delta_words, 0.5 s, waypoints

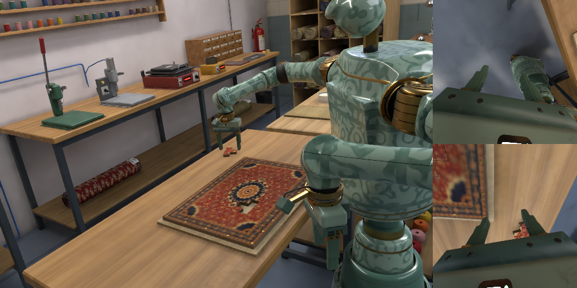R -12 575 1449, 0 100 0, -95 0 31, 69. L 163 498 627, 1 100 0, -8 0 100, 69. Base. Camera 1511, -4 36 93, 99 12 0

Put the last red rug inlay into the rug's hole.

R right 3 down 23 away 105 ccw 5 L right 0 tipaway 0 B500500500
